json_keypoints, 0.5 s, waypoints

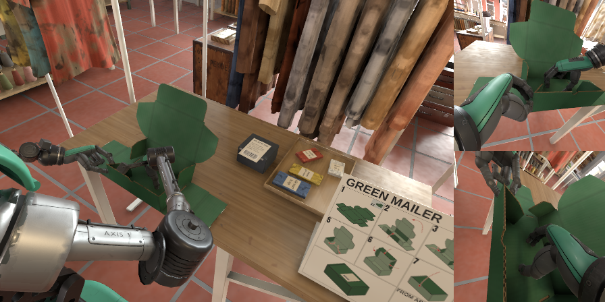R 468 -49 17, 1 0 -100, 56 83 0, 51, tips 15 12 124, 22 78 125, 6 77 125, -10 41 64, -22 40 58. L 398 84 46, 14 -76 -63, -99 -7 -13, 4, tips 12 -42 119, 22 -60 123, 6 -62 122, -10 -40 60, -21 -40 54. Base. Camera 26 -529 714, 68 32 -66, 49 -87 7
{"right": {"points": [466.4, -49.0, 137.0, 447.8, -78.4, 16.8, 487.6, -19.8, 17.1], "thumb": [14.6, 11.6, 123.9], "index": [22.4, 77.6, 125.0], "middle": [5.9, 77.4, 125.0], "ring": [-9.6, 40.6, 64.4], "little": [-21.6, 39.6, 58.2]}, "left": {"points": [381.4, 175.2, 122.3, 386.4, 83.1, 44.5, 409.7, 84.8, 47.7], "thumb": [12.2, -42.3, 118.9], "index": [22.4, -60.2, 123.1], "middle": [5.9, -61.5, 122.4], "ring": [-9.9, -40.0, 59.8], "little": [-21.3, -39.5, 54.3]}, "base": [0.0, 0.0, 0.000]}

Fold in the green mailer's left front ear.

{"right": {"points": [464.8, -49.6, 123.0, 444.9, -79.5, 3.4, 483.5, -22.2, 2.7], "thumb": [15.0, 15.8, 123.9], "index": [23.7, 79.7, 124.9], "middle": [6.0, 78.7, 125.4], "ring": [-9.8, 40.8, 63.7], "little": [-21.4, 39.6, 58.3]}, "left": {"points": [395.7, 158.5, 120.3, 385.9, 67.1, 42.0, 412.8, 67.1, 43.3], "thumb": [14.6, -40.2, 121.3], "index": [23.4, -60.9, 124.2], "middle": [6.0, -61.0, 123.8], "ring": [-9.8, -41.0, 60.8], "little": [-21.3, -39.7, 55.0]}, "base": [0.3, -0.6, -0.001]}
